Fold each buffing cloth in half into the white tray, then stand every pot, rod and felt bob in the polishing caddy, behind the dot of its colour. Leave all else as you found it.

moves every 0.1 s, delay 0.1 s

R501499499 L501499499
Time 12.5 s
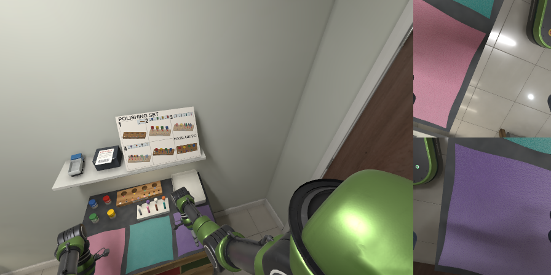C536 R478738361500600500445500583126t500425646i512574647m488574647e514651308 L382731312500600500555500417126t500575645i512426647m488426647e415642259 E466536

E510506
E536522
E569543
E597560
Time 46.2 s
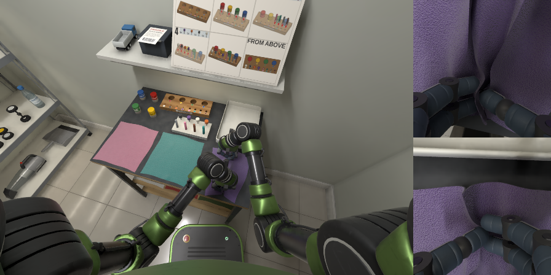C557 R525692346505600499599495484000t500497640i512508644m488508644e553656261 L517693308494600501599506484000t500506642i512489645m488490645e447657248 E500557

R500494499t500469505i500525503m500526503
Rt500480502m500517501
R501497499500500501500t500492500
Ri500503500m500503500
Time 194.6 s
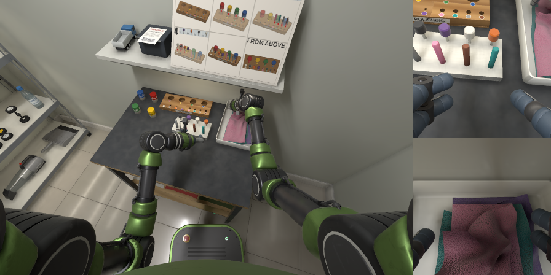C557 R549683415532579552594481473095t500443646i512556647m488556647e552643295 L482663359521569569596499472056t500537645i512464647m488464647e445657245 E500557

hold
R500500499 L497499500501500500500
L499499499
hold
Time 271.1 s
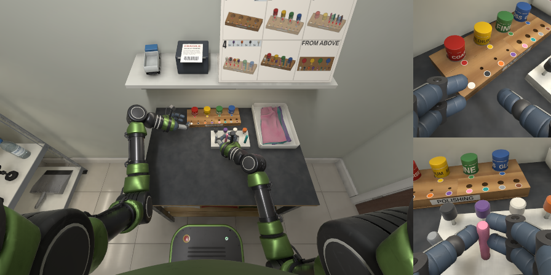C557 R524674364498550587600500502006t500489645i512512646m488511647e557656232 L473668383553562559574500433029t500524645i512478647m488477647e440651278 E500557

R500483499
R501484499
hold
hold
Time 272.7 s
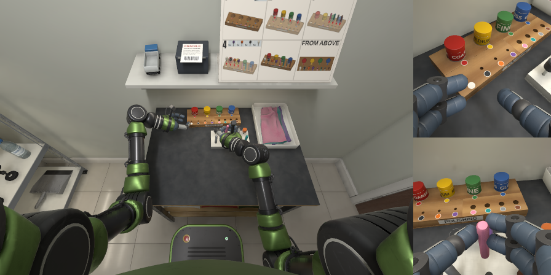C557 R524662370498550587600500502006t500488645i512512646m488511646e556657241 L473668383553562559574500433029t500524645i512478647m488477647e441651278 E500557

R495496533496491496500
R494498534497490496500
R493499534498491498500
R493502534499491499500
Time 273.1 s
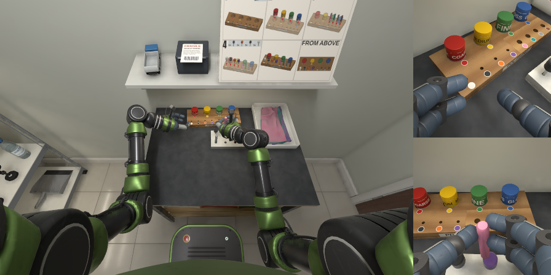C557 R522661381492553584599496512006t500488645i512512646m488511646e554656256 L473668382553562559574500433029t500524645i512478647m488477647e441651277 E500557

R492506533499492500500
R493510532500492500500
R493514528500494500500
R495516524
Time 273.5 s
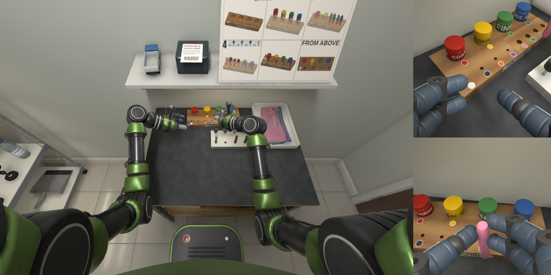C557 R519663393484554583598495522006t500488645i512512646m488511646e553654268 L473668382553562559574500433029t500524645i512478647m488477647e441651277 E500557

R496517517500498500500
R498517511
R499514506
R500510503
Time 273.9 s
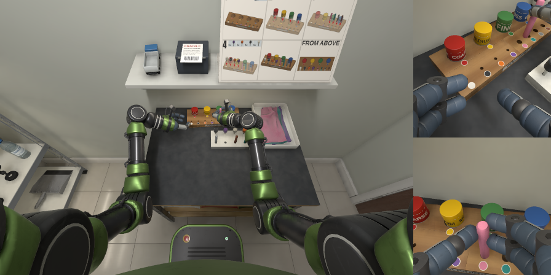C557 R518669399482554582597495524006t500488645i512512646m488511646e553653272 L473668382553562559574500433029t500524645i512478647m488477647e441651277 E500557

R500505501
hold
R500500499
hold
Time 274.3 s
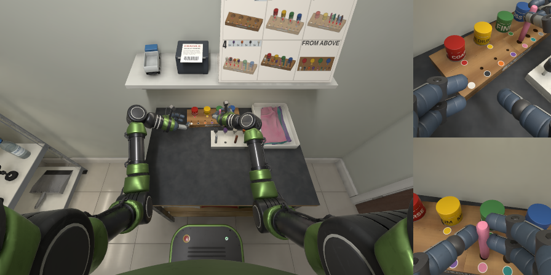C557 R518671400482554582597495524006t500488645i512512646m488511646e552653273 L473668382553562559574500433029t500524645i512478647m488477647e441651277 E500557

hold
R500500499501500501500
hold
R500501499501500501500
R500502499
R500503499
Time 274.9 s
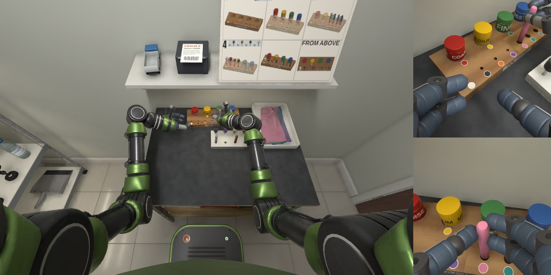C557 R517672400482553583597496524006t500488645i512512646m488511646e553653272 L473668382553562559574500433029t500524645i512478647m488477647e441651277 E500557

R500504499
R500506499
R500507499
R500508499
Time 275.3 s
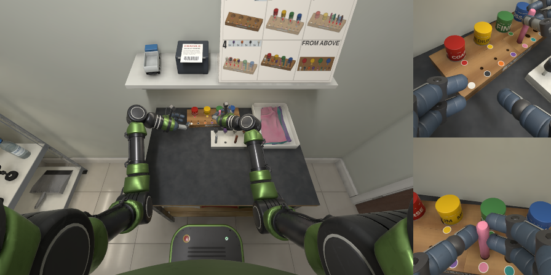C557 R517674400481553583597496524006t500488645i512512646m488511646e553653272 L473668382553562559574500433029t500524645i512478647m488477647e441651277 E500557

R501507499
R501507498
R501506499
R500505499
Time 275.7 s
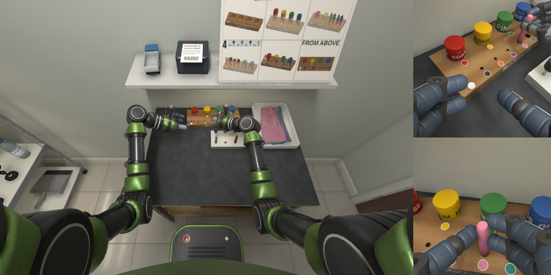C557 R518676400481553583597496524006t500488645i512512646m488511646e553653272 L473668382553562559574500433029t500524645i512478647m488477647e441651277 E500557

R500503499
hold
hold
R500500499
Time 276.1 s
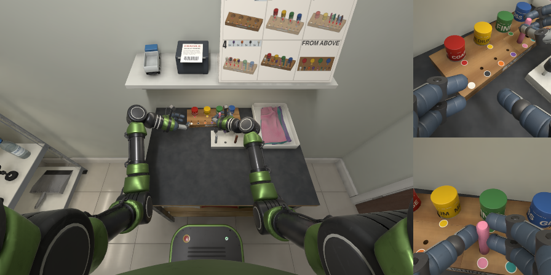C557 R518678400481553583597496524006t500488645i512512646m488511646e553653272 L473668382553562559574500433029t500524645i512478647m488477647e441651277 E500557

hold
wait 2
Rt500504499i500497499m500497499
Rt500499500i500499500m500499500
Rt500499500i500502500m500502500
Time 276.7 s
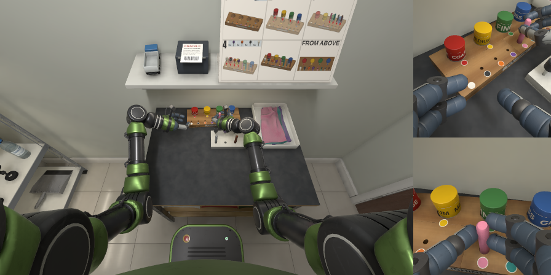C557 R518678400481553583597496524007t500488646i512512646m488511647e553653272 L473668382553562559574500433029t500524645i512478647m488477647e441651277 E500557

Rt500498500i500503500m500503500
Rt500497500i500504500m500504500
Rt500493500i500506500m500506500
Ri500504500
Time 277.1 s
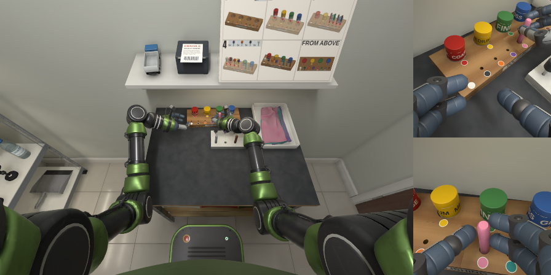C557 R518678400481553583597496524015t500484646i512517646m488516647e553653272 L473668382553562559574500433029t500524645i512478647m488477647e441651277 E500557

hold
hold
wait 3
R500497498
R501494496
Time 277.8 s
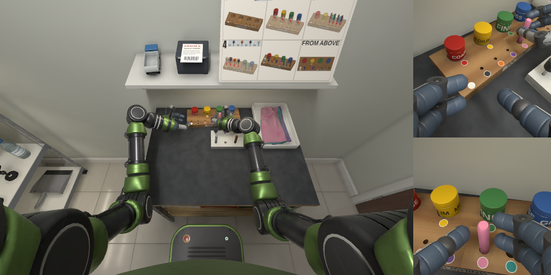C557 R518678400481553583597496524022t500480646i512519646m488519647e553653272 L473668382553562559574500433029t500524645i512478647m488477647e441651277 E500557

R502489492
R504485488
R507483484500500501500
R511483480501499501500t500498500i500502500m500502500
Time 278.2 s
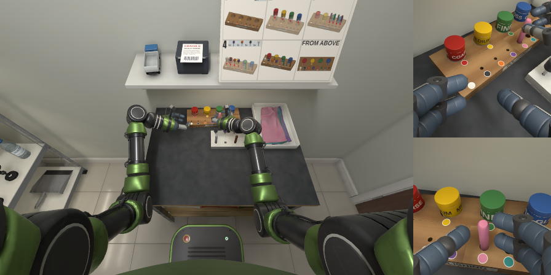C557 R519674396481553583597496524022t500480646i512519646m488519647e553654269 L473668382553562559574500433029t500524645i512478647m488477647e441651277 E500557

R517485476502497502500
R523487474502496503500
R526490473502495504500
R527493474501495503500
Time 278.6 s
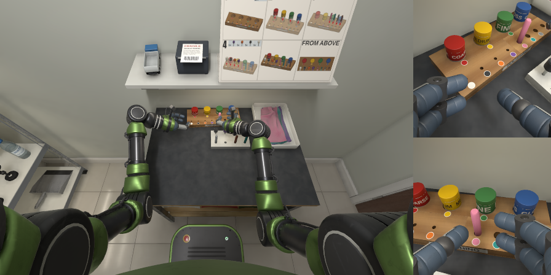C557 R525669388476551583596499528026t500478646i512521646m488521647e555656262 L473668382553562559574500433029t500524645i512478647m488477647e441651277 E500557

R527495474501495502500
R527497473501495501500
R527498473501495500500
R527499473500495500500
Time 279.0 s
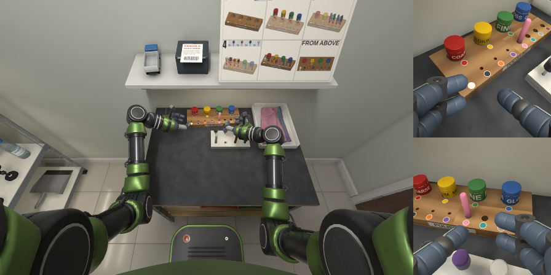C557 R533668380471550582594500533026t500478646i512521646m488521647e556656257 L473668382553562559574500433029t500524645i512478647m488477647e440651277 E500557

R526498474500495500500
R526499473500496500500
R525498474500496500500
R524500473
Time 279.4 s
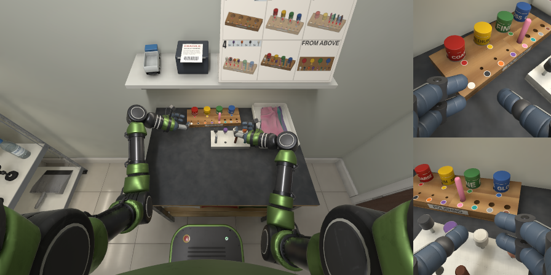C557 R543668370466549580592500539026t500478646i512521646m488521647e556657250 L472668382553562559574500433029t500524645i512478647m488477647e440651278 E500557

R523505473500497500500
R522512472500497500500
R516517479
R510520488t500501500i500499500m500499500
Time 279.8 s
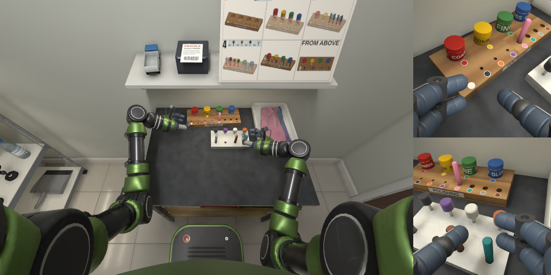C557 R551671361463549579591500542026t500478646i512521647m488521647e555657246 L472668383553562559574500433029t500524645i512478647m488477647e440651278 E500557

R502520499
R497518507t500502499
R495513510i500499500m500499500
R495509509t500501500
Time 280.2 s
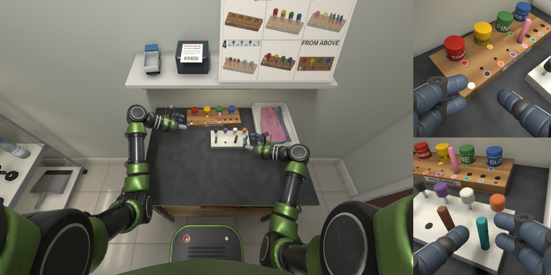C557 R551677363463549579591500542023t500479645i512520646m488520647e555657246 L472668383553562559574500433029t500524645i512478647m488477647e440651278 E500557

R497504505
R498501502
hold
hold
R500499500t500501500m500499500
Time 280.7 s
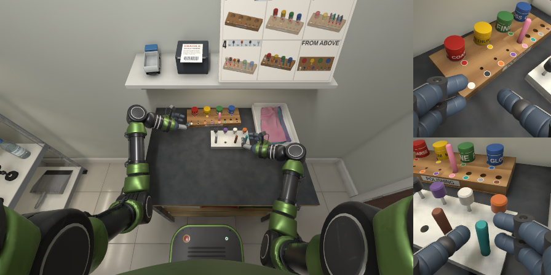C557 R550678364463550579591500542023t500480646i512519646m488519647e556657247 L472668383553562559574500433029t500524645i512478647m488477647e440651278 E500557

R499499501t500505500i500496500m500496500
Rt500506500m500495500
Rt500506500i500495500m500495500
Rt500506500i500495500m500495500
Rt500506500i500495500m500495500
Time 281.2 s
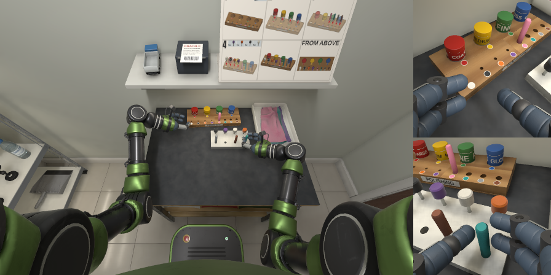C557 R550678365463550579591500542012t500486646i512515646m488514647e556657247 L472668382553562559574500433029t500524645i512478647m488477647e440651278 E500557

Rt500506500i500495500m500497500
Rt500502499i500499500m500498499
R500500499t500505498i500497499m500495498
Rt500508496i500495497m500493497
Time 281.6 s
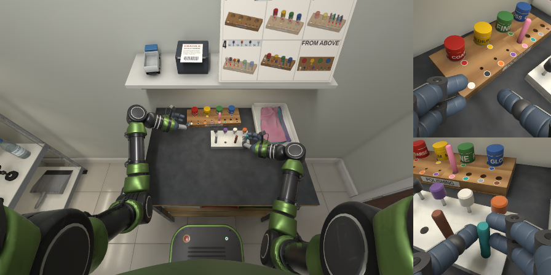C557 R550678365463549579591500542008t500488647i512513647m488513647e556657247 L472668383553562559574500433029t500524645i512478647m488477647e440651278 E500557

Rt500510496i500493497m500491497
Rt500509496
Ri500494498
hold
hold
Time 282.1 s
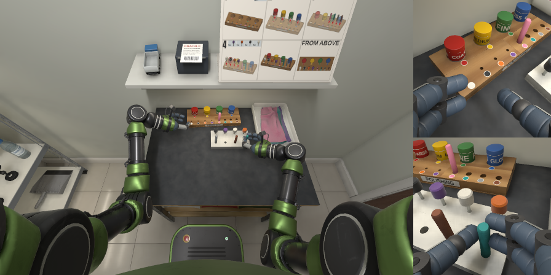C557 R550678365463550579591500542006t500490646i512512646m488513647e556657247 L472668383553562559574500433029t500524645i512478647m488477647e440651278 E500557

R500497499
R500495499
R500492499
R500490499
R500488499
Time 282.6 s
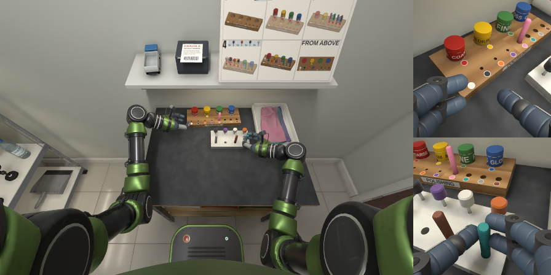C557 R550677364463550579591500542006t500490646i512512646m488513647e556657247 L472668383553562559574500433029t500524645i512478647m488477647e440651278 E500557

R500486499
R500481499
R499477500
R499474501
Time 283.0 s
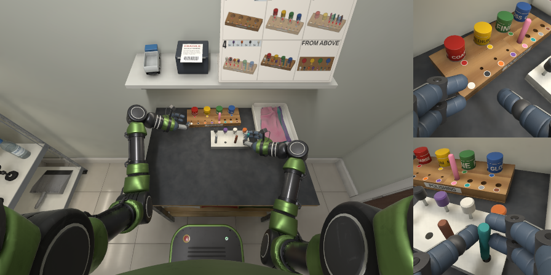C557 R550673364463550579591500542006t500490645i512512646m488513647e556657248 L472668383553562559574500433029t500524645i512478647m488477647e440651278 E500557

R497475503500499500500
R492476508500497500500
R486479515500495500500
R483485520500494500500
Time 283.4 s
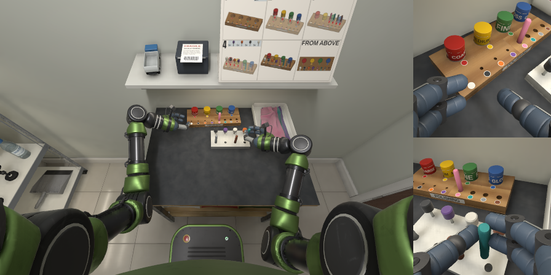C557 R548663366462550578590500544006t500490645i512512646m488513647e557657253 L472668383553562559574500433029t500524645i512478647m488477647e440651278 E500557

R483491522500494500500
R483495523500493500500
R483497524500493500500
R483498525500493500500
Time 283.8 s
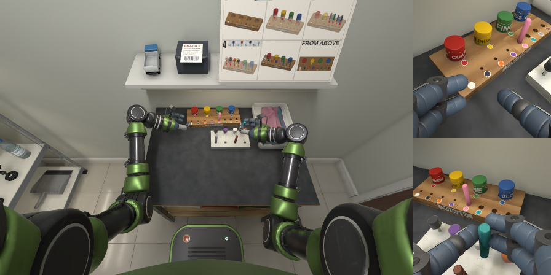C557 R542660374456550575586500551005t500490645i512512646m488513647e560655262 L472668382553562559574500433029t500524645i512478647m488477647e440651277 E500557

R483499525500494500500
R483499525500494500500
R484500525500494499500
R484503526500494498500
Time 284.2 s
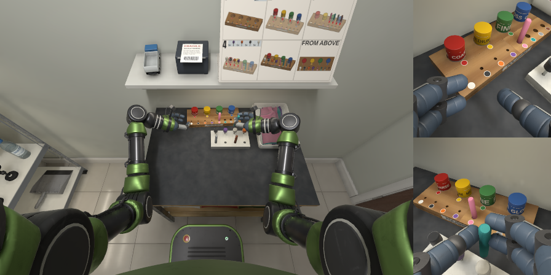C557 R536660383450550571582501557005t500490645i512512646m488513647e561653273 L472668382553562559574500433029t500524645i512478647m488477647e440651277 E500557

R485505526500494497500
R485508526500495496500
R485510525500496495500
R487513522500497496500
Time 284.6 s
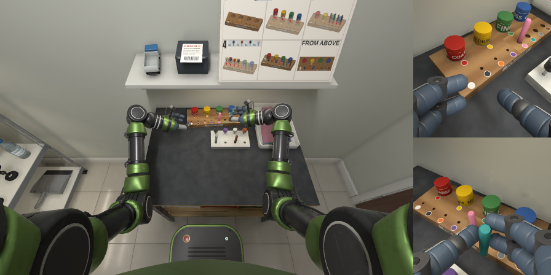C557 R531663392448552567578498562005t500490645i512511646m488513647e561649283 L472668382553562559574500433029t500524645i512478647m488477647e440651277 E500557

R489514518500498497500
R492515514
R494515509
R496512505
